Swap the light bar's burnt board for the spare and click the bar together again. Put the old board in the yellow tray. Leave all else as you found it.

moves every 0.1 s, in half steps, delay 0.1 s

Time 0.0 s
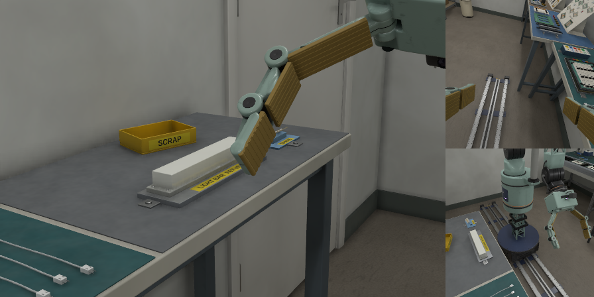C517 R520536344451567445420491559176e578363409

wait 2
R495500504
R492502511502502501500
R484504521506502501500
R480504528508502502500
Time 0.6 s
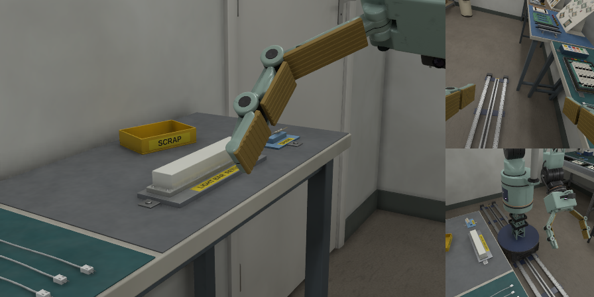C517 R519536346450568446420489560176e577363410

R474504536508504502500
R470508543510504503500
R465510552512506502500
R460510560515506501500
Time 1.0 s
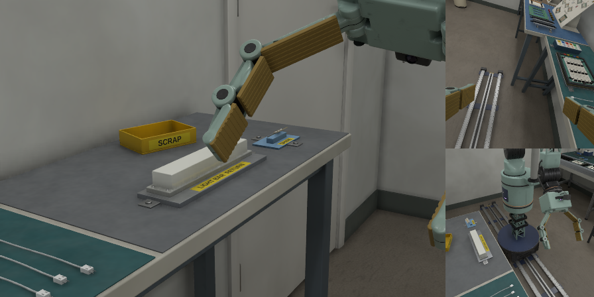C517 R513537353448570451422484560176e575363413

R459510567515506501500
R456510576517508502500
R459512585518508501500
R460512590521508500500
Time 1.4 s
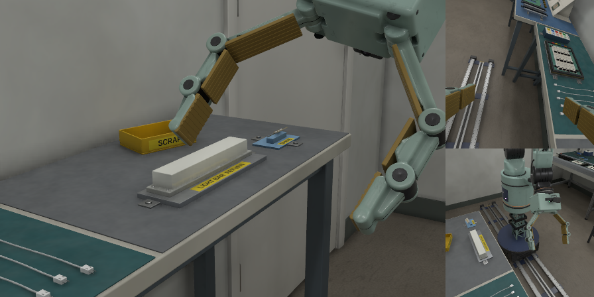C517 R503539370446575462425477561176e569361420

R460514594522508498500
R464514596522508496500
R467514603521508495500
R471514607522508494500
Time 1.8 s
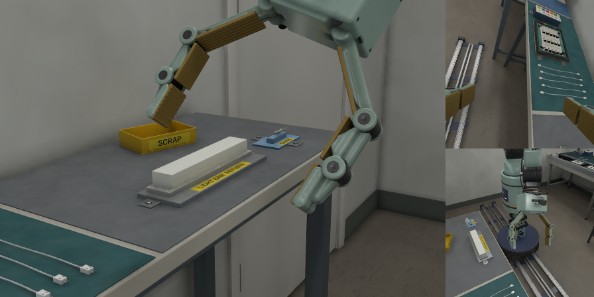C517 R496542388446580473426471561176e565360427

R477514610521508491500
R484512610519508490500
R488512610520508488500
R492512607518506487500
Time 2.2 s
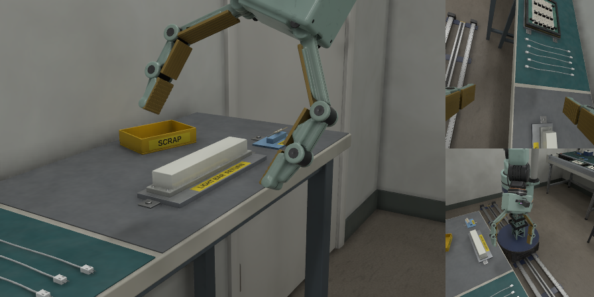C517 R492545411451586485426468560176e560358437

R498512604517504486500
R504510602513504484500
R508508595511504483500
R510506590510504482500
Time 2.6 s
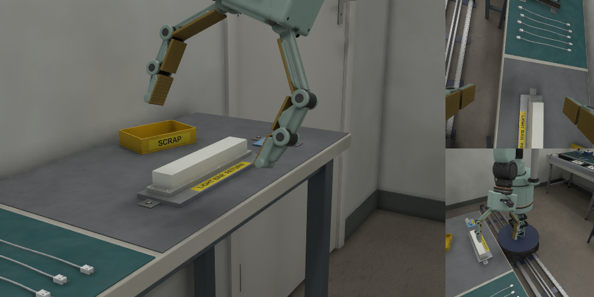C517 R492547434461592495424471558176e555356452

R513506585507502483500
R515506577504500484500
R516506570501500485500
R518504564499500486500
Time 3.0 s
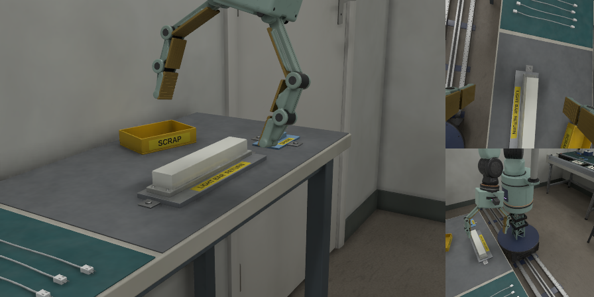C517 R494547449471596497421478557176e553354461

R518502560496500486500
R516500554495498488500
R515500547494498490500
R513498543493498492500
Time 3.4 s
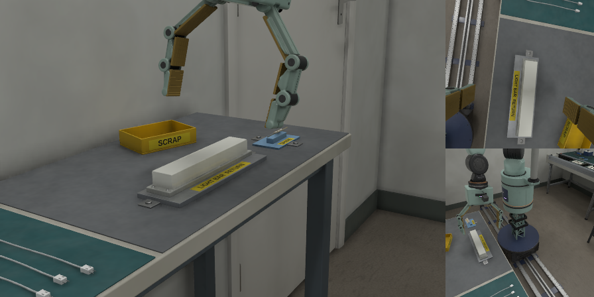C517 R497546461480598493419488557176e552352476

R510496540489498494500
R507494533488498496500
R504492530490498497500
R500490525490498497500
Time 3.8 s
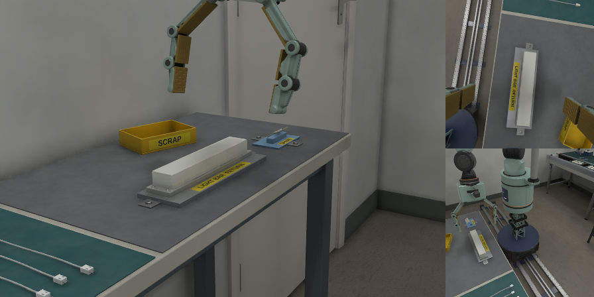C517 R498544469484597485418495556176e552351486

R498488524491498500500
R495486522490498501500
R495486518490498501500
R493488517492498502500
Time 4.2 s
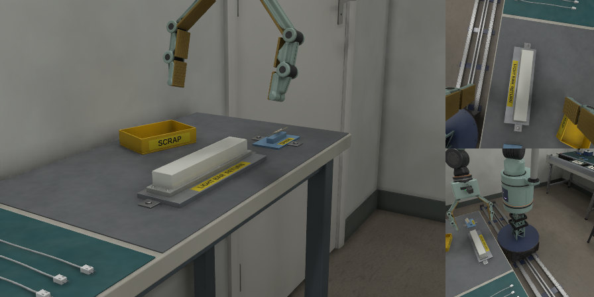C517 R498542473484596479417498555176e552350492

R494488515492498502500
R493488512
R493490512495500502500
R493492508495500502500
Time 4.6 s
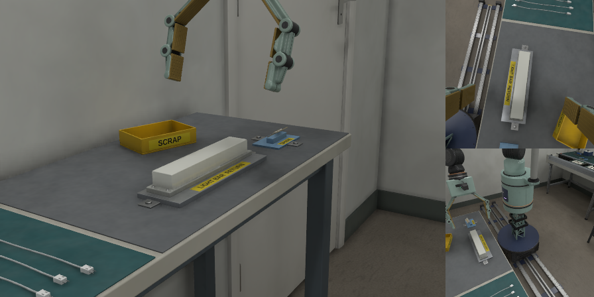C517 R496539476483595474416500555176e553349497

R495494509496500503500
R497496505
R499498502499500502500
hold
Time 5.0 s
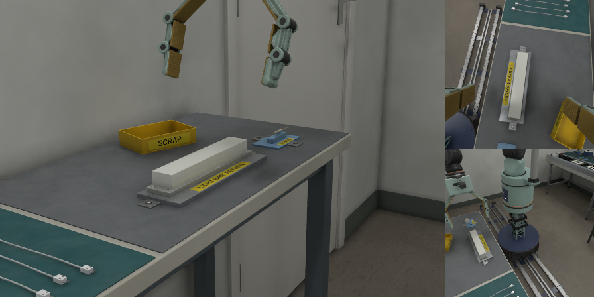C517 R495538477481594471416500554176e554349500

hold
hold
R500500500500500500460
R500500500500500500460
R500500500500500500460
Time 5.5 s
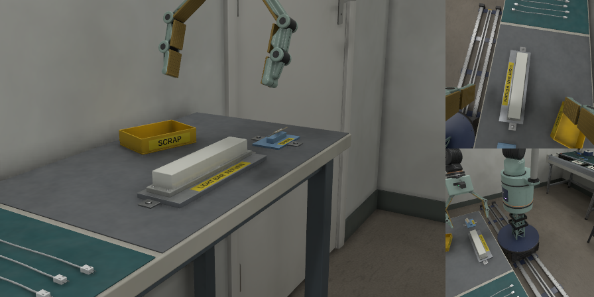C517 R495538477481594471416500554175e554349500

R500500500500500500460
R500500500500500500460
R500500500500500500460
R500500500500500500470
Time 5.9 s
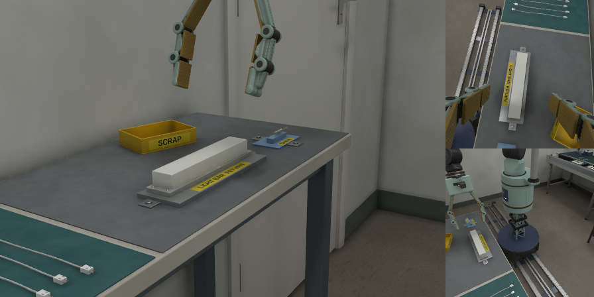C517 R495538477481594471416500554120e554349500

hold
hold
hold
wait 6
R496512491500500500466
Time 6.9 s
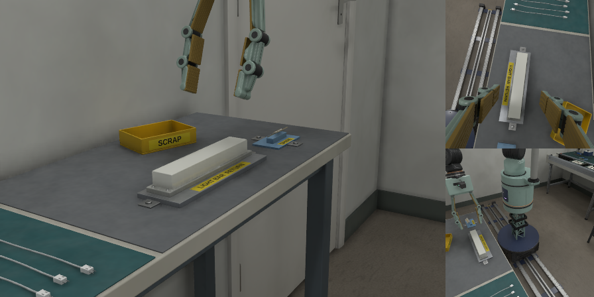C517 R495538477481594471416500554090e554349500

R491526479
R482548465
R478560461
R481568464
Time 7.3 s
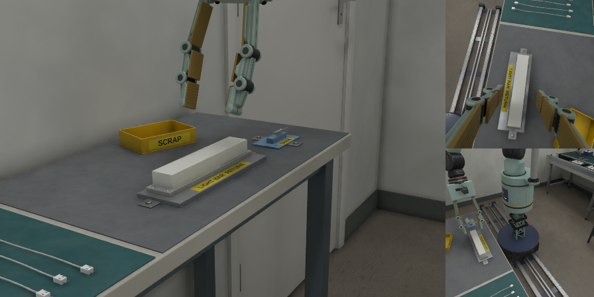C517 R493545472482594471416500554067e548353497

R487568473
R492560486499500502500
R496550495
R499534502
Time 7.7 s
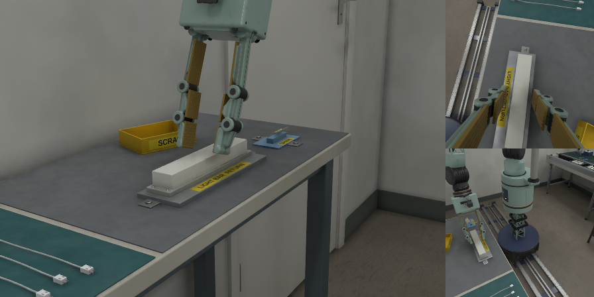C517 R490560467482594471416500554056e534366492

R500522500
R499510502
hold
R500500500
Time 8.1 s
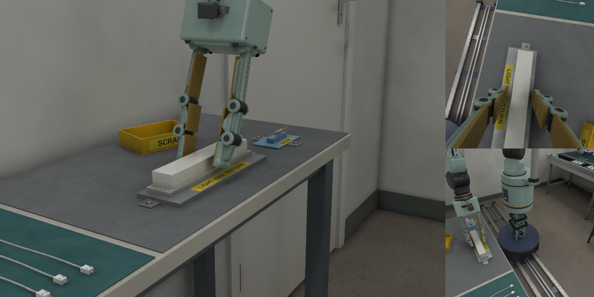C517 R490563467481594471416500554056e532369493

R500500500500500500474
R500500500
hold
hold
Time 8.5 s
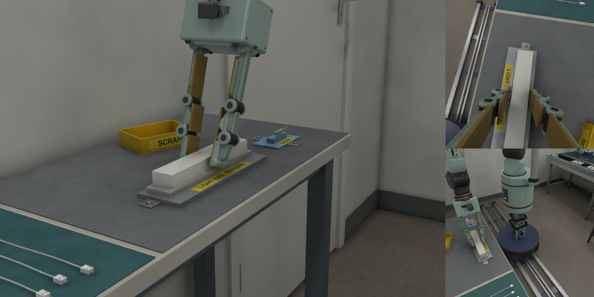C517 R490563467481594471416500554038e532369493

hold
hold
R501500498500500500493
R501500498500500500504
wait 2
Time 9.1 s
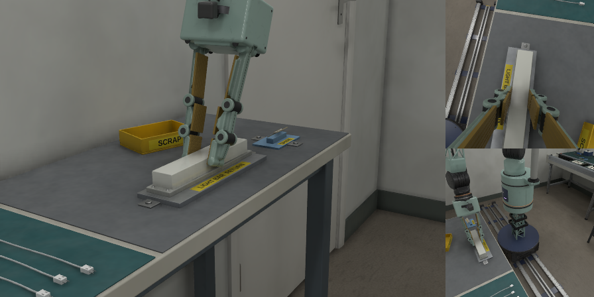C517 R490563467481594471416500554035e532369493

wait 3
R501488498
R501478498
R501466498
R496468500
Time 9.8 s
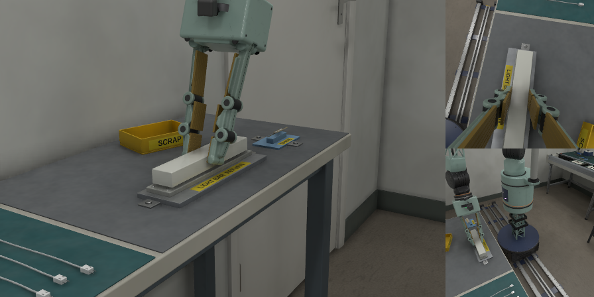C517 R491560467481594471416500554035e535365492

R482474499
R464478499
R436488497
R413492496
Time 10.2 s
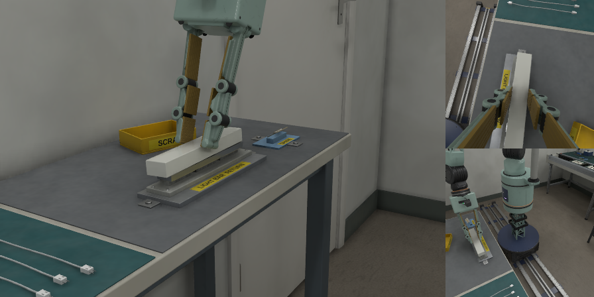C517 R485555467482594471416500554036e537364493

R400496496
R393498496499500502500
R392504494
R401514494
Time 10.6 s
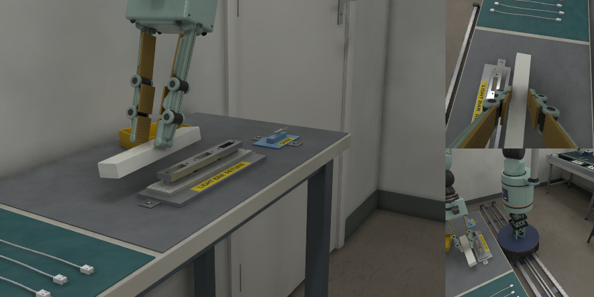C517 R467555466483594471416502554035e532368493

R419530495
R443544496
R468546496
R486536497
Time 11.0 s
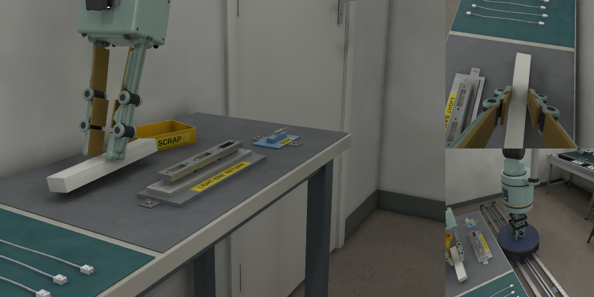C517 R451561466484594471416502554035e523379492

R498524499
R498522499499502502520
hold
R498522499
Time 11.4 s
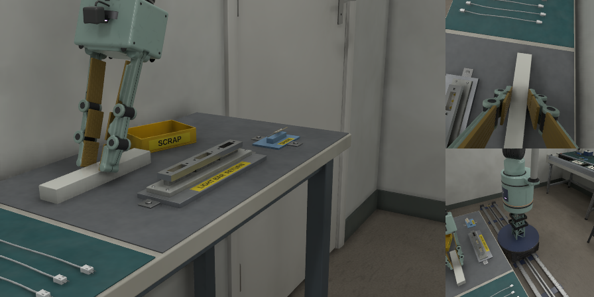C517 R449564465482594470416501554035e521382493

hold
R503500499
R503498499502500501500
hold
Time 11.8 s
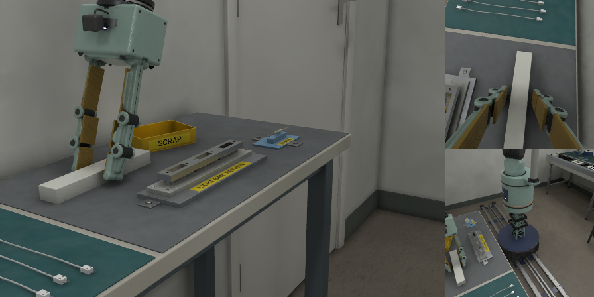C517 R449567465482594470416501554056e520384492

hold
hold
hold
hold
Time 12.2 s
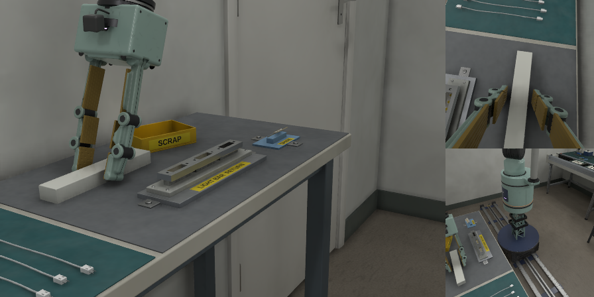C517 R449567465481594471416500554056e520383492

R499486502
R502470501
R508450502
R517442502500500500486
